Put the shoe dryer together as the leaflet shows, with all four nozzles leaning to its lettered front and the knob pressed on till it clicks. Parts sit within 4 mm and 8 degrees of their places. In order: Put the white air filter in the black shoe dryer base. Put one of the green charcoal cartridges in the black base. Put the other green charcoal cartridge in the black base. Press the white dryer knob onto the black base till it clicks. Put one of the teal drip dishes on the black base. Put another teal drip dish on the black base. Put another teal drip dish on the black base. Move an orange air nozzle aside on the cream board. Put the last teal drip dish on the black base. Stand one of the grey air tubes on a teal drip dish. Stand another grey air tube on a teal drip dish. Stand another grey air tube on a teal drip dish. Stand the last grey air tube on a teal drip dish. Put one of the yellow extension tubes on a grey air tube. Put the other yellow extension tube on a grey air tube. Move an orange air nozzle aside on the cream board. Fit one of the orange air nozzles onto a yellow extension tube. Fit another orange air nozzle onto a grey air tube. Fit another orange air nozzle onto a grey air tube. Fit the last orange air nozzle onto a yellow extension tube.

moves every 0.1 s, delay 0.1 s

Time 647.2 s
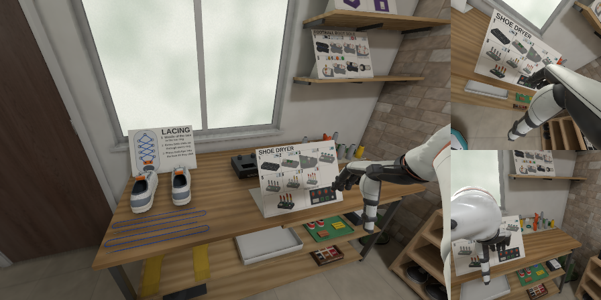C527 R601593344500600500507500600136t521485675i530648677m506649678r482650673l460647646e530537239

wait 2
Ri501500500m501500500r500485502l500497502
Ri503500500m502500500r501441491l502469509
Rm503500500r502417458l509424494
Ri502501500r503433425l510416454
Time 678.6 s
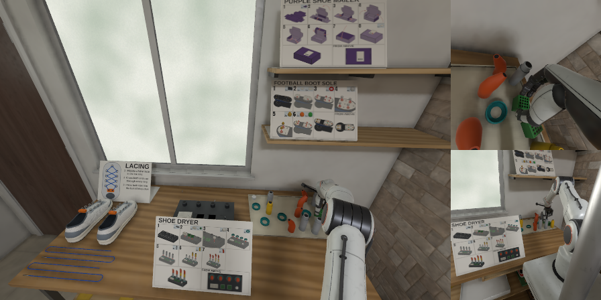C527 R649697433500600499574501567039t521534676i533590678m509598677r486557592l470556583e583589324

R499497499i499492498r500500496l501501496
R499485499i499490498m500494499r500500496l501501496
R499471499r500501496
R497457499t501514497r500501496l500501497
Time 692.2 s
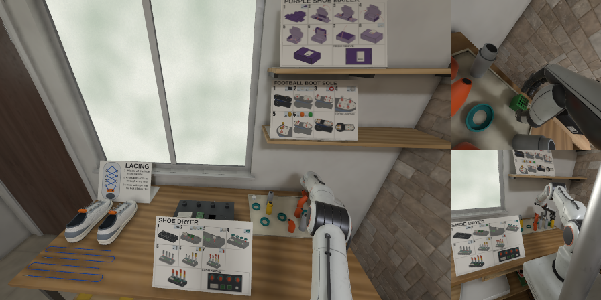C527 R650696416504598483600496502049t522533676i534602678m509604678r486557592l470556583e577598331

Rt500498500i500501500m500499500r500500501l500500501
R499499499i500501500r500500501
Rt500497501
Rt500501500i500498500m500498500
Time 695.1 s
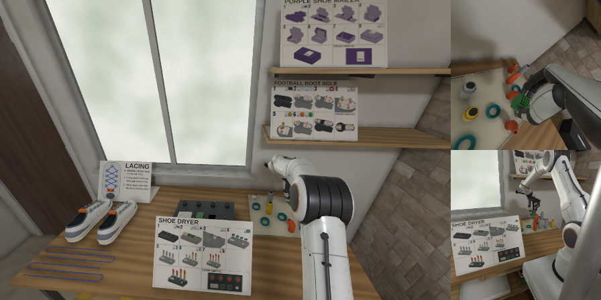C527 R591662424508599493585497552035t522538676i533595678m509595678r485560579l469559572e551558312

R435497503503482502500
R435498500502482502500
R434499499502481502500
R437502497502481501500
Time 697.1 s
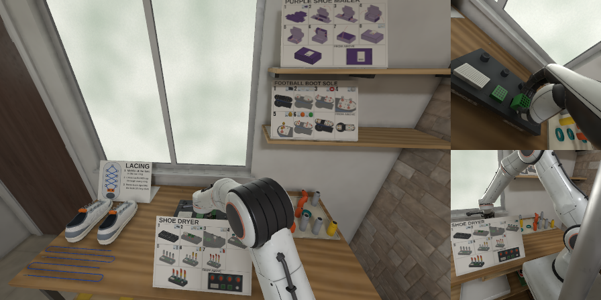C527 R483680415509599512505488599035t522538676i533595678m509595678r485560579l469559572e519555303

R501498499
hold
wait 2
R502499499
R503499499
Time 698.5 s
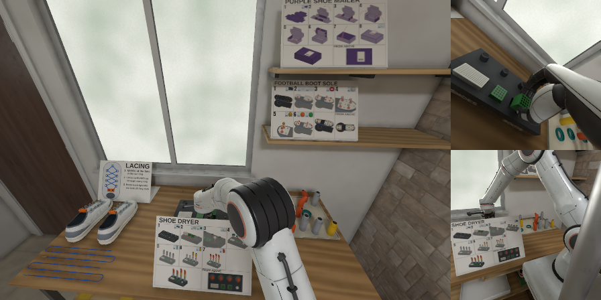C527 R484680415509599512505488599035t522538676i533595678m509595678r485560579l469559572e519555303

R501503499
R501503499
R501503499
R501501499
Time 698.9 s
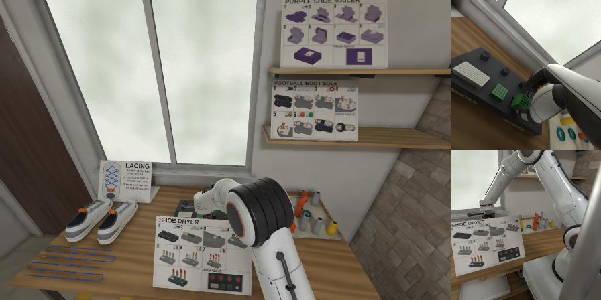C527 R484682415509599512505488599035t522538676i533595678m509595678r485560579l469559572e519555303

R502501498
R502501498
R501501499500500499500
R500502501498500497500
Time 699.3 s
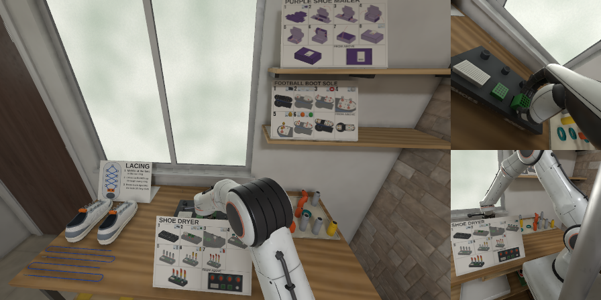C527 R484683415509599512505488599035t522538676i533595678m509595678r485560579l469559572e519556304

R499503502496500497500
R498504502496500496500
R498503502496500496500
R498503502496500496500
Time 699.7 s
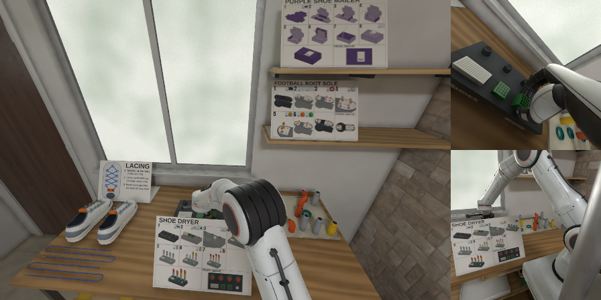C527 R483685415514599506505493600035t522538676i533595678m509595678r485560579l469559572e517558306

R499504501497500497500
R499504499
R500503499
R501503499
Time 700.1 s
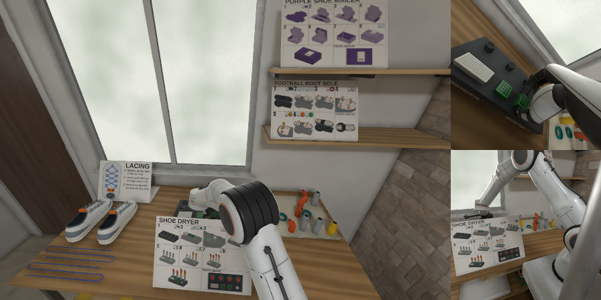C527 R483687416518598503505497600035t522538676i533595678m509595678r485560579l469559572e515561308

R501504499
R501504499
R501502499
R501500499
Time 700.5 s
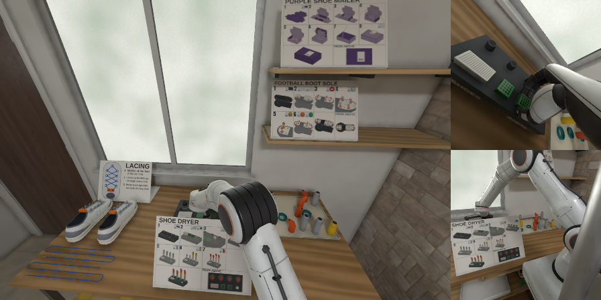C527 R483689416518598503504497600035t522538676i533595678m509595678r485560579l469559572e514562309

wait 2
Rt500507499i500497500m500496499
Rt501500500i500499500m500499500
Rt500499500i500501500m500501500
R501499499t500498500i500502500m500502500
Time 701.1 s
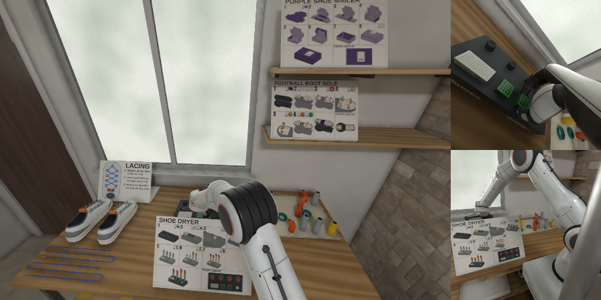C527 R483689416517598503504497600037t522537676i534596678m509596678r485560579l469559572e515562309

R502488499t500498500i500502500m500502500
R505477501t500497500i500502500m500502500
R514470509501501501500t500494500i500505500m500506500r500500504l501498504
R525473517501503503500i500505500r500498505l500498504
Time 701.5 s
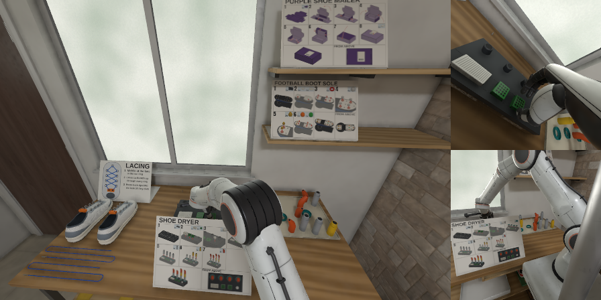C527 R484683417517598503505496600042t521535676i534598678m509598678r485560580l469559572e516560307

R538476526502506505500r500498510l501497508
R547479532503509506500l500499505
R552482535504510507500l500500504
R552486535504510508500r500500503l501500502
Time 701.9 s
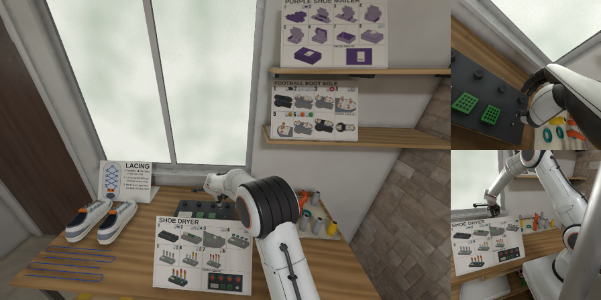C527 R501673429510599505515494599051t521530676i534603678m509603678r486558590l469556580e524558308

R553491536504511508500r500500503l501500502
R553495537504511508500l501500502
R554501537504512508500r500499502l500500502
R554505536504511508500
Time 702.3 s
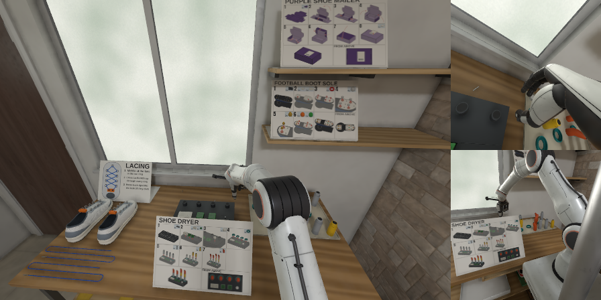C527 R525671448497600509534493594052t521530676i534603678m509603678r486558593l469556583e535563317

R554511536503511508500l501499501
R552515535503511508500
R544516531503509506500
R538515526502506503500
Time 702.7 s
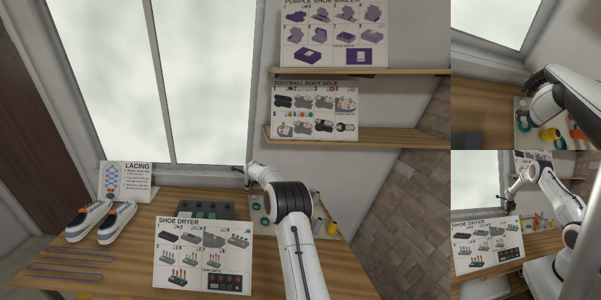C527 R546677463487598512548496588052t521530676i534603678m509603678r486557594l470555584e544576328

R526514517502503501500
R514513509
R505507503502501500500
hold
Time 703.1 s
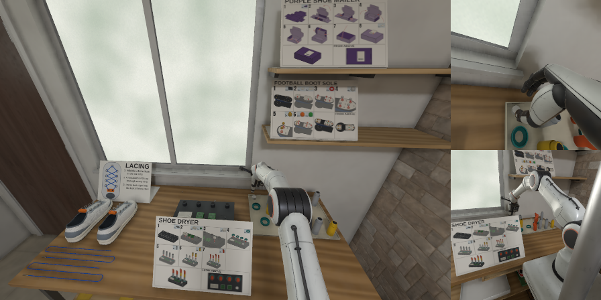C527 R553682468486598513550496586052t521530676i534603678m509603678r486557594l470555584e547583332

hold
hold
hold
hold
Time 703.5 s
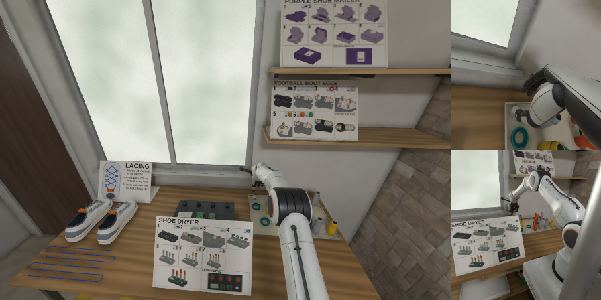C527 R553682468486598514551495586052t521530676i534603678m509603678r486557594l470555584e547583332

R500500499
R499500499
hold
hold
hold
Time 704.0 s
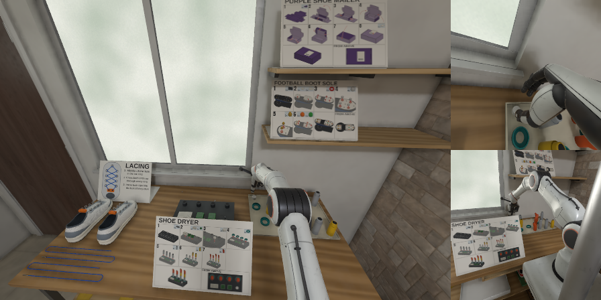C527 R553683468486598514551495586052t521530676i534603678m509603678r486557594l470555584e547584332

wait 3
R501507499t500504500i500495500m500495500
R502516500
R502525500t500504500
R501528500i500498500r500500499
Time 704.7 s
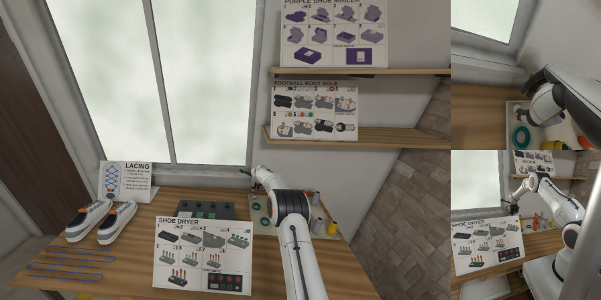C527 R553687469486598514551495586044t522534676i534598678m509599678r486557594l470555584e547585333

R500529499t500506499i500496499m500496499r500501497l500501498
R500526499t499500500i500499500m500499500r500501500l500500501
R500519499t500499500i500501500r500500501l500500501
R501513499t500498501
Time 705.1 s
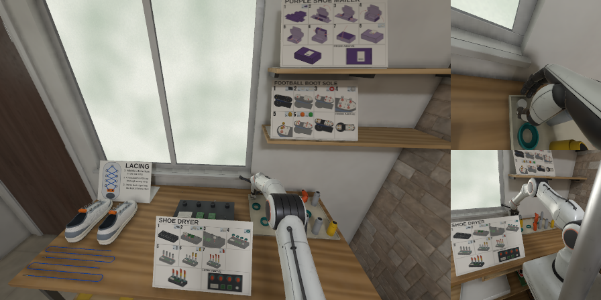C527 R553701468486598514551495586039t521536676i534596678m509597678r486557594l470555585e547593336

R501506499m500501500
hold
R500499499
hold
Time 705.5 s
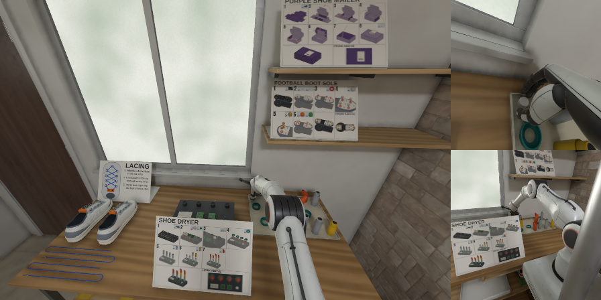C527 R553703468486598514551495586041t521535677i534597678m509598678r486557594l470555585e547594336

Rt500504500i500497500m500497500
Rt500506500i500495500m500495500
Rt500506500i500495500m500495500
Rt500505500i500495500m500495500
Rt500505500i500495500m500495500
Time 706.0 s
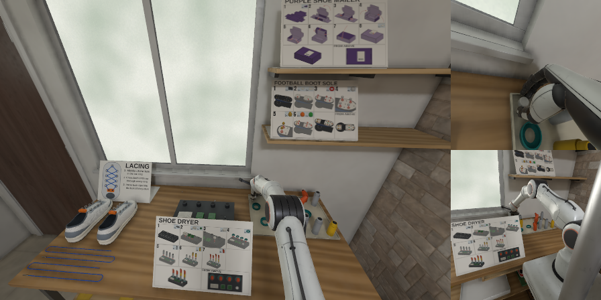C527 R553703469486598514551495586030t522541677i534592678m509592678r486557594l470555585e547594336

Rt500505500i500495500m500495500
Rt500499500i500495500m500500499
Ri500495500m500500499
Rt500506499i500499500m500497499
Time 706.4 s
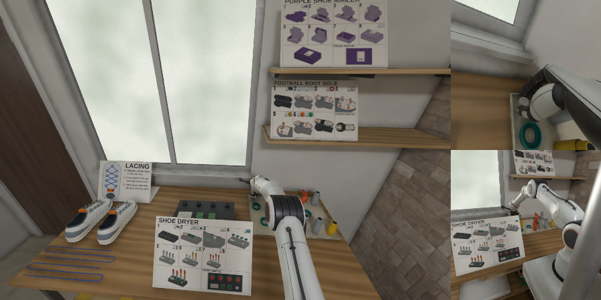C527 R553702469486598514551495586025t522542677i534587678m509591679r486557594l470555585e547594336

Rt501514497i499497499m499493499r500500497l501500498
R500497499t501517496i499496498m499492498r500500496l501501496
R500487499i499495498r500500496
R499474498t500514496m500492497r500500496l501501496
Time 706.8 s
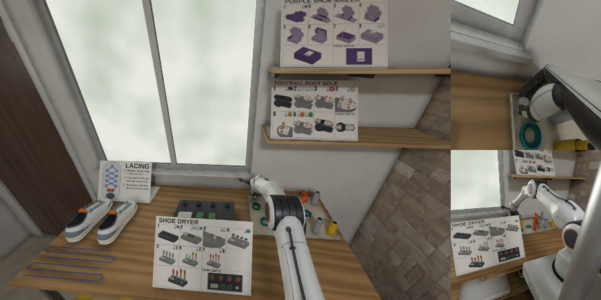C527 R553702468486598514551495586022t522545677i534586678m508590679r486557591l470556582e547593336

R495464493500498500500i499494498r500500496l501501497
R489462486500496500500t500515496m500491497r500501496l501501497
R479465476499489499500t501517495i499493498m500490496r500501496l500501497
R472469469498483499500t501519495i498493498m500489496r500501496l500500497
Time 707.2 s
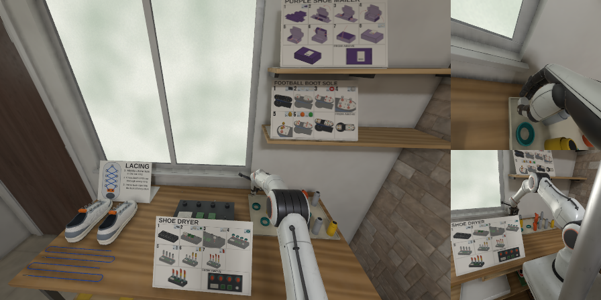C527 R550687464486598514547494588022t522545677i534586678m509590679r486558586l470557577e546579329

R471476469499482499500r500501496l500501497
R473482471499482500500r499501496l500501497
R474487472498482500500r499501497
R475489473498483500500
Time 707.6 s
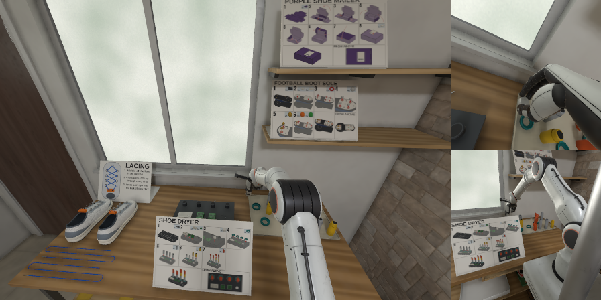C527 R537678452485598509522494597022t522545677i533586678m509590679r486559581l469559573e545566320

R475491473498484501500r500502499l500501499
R475493473499484502500
R474496471499483502500
R472499469499482502500
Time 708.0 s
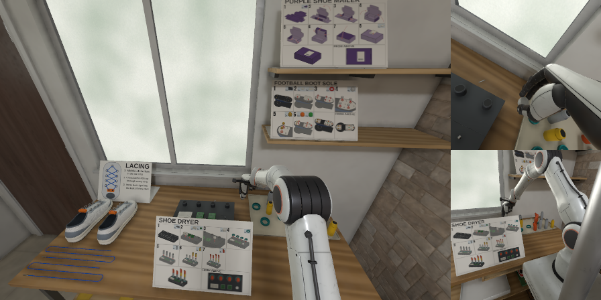C527 R528675441484599505501495600022t522545677i533586678m509590679r486560580l469560572e544561316

R470503467499481502500
R467508464499479502500
R466511464499479502500
R468512466499482502500
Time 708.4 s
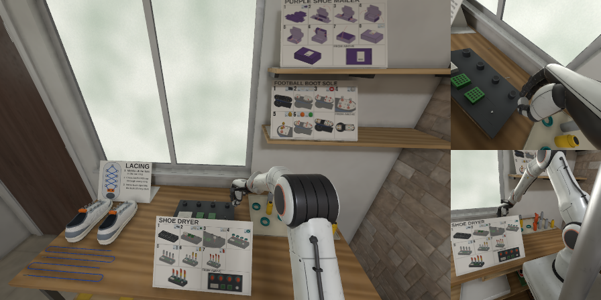C527 R513677425482598499469495595022t522545677i533586678m509590679r486560580l469560572e543556311

R474512472499488503500
R482513480499494502500
R491512488499497501500
R496506495499499501500
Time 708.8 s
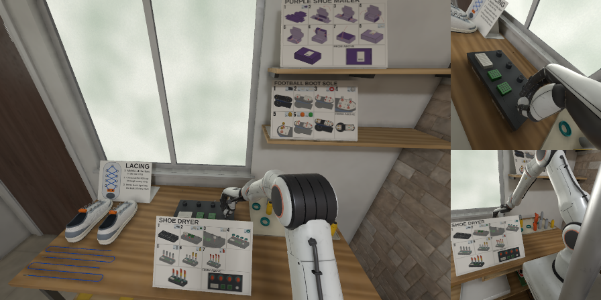C527 R503682415481598496455495589022t522545677i533586678m509590679r486560580l469560572e541556310

hold
hold
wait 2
Rt500518495i499493498m499488495r499501499
hold
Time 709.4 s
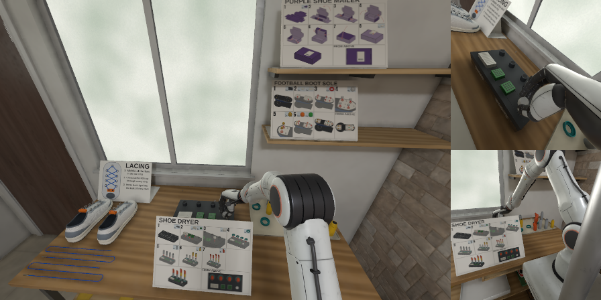C527 R502683414481598496455495589022t522545677i533586678m509590679r486560580l469560572e541556311

hold
R500500498501500499500
R499502497503500495500
R499504497503501494500
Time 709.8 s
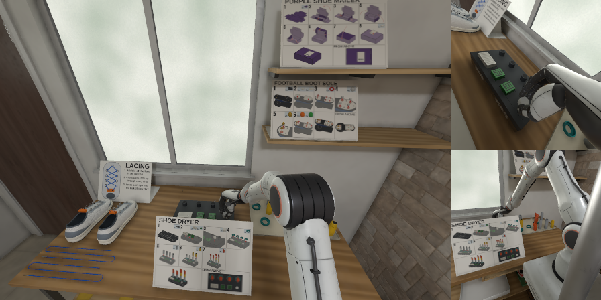C527 R502684414482598496455495589021t522545677i533586678m508590678r485561579l469560572e540556310

R499504498502501496500
R501505499
R501505499
R501505499
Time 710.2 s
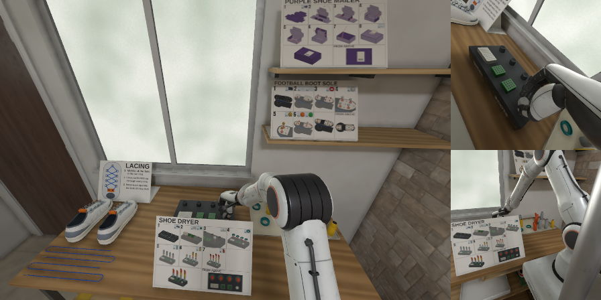C527 R502686414487599499456495589021t522545677i533586678m508590678r485561579l469560572e539556310

R501504499
R500504499
R500505499
R501505499
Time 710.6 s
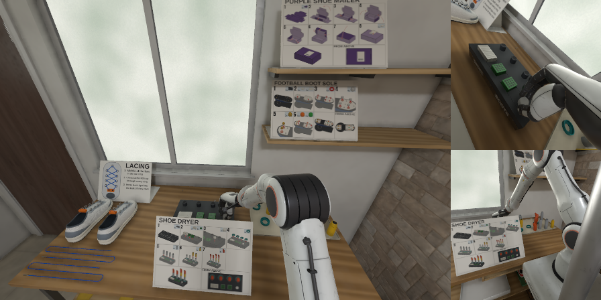C527 R502688414487599499456495589021t522545677i533586678m508590678r485561579l469560572e539557311

R501506499
R501506499
R501499499
hold
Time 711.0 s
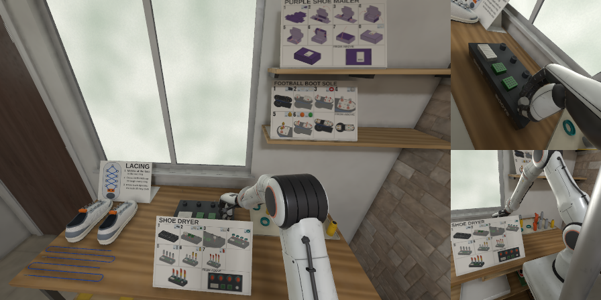C527 R502689414487599499456495589022t522545677i534586678m508589678r485561579l469560572e539557312

hold
hold
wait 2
R501498499
R501497499
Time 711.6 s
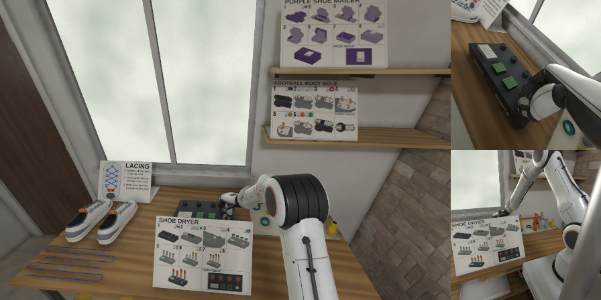C527 R502689414487599499456495589021t522545677i534586678m508589678r485561579l469560572e539557311

hold
R501497499
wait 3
Rt499509498i499497499m500494498
Rt501500500i500499500m500499500
Rt500499500i500501500m500501500
Rt500499500i500502500m500502500
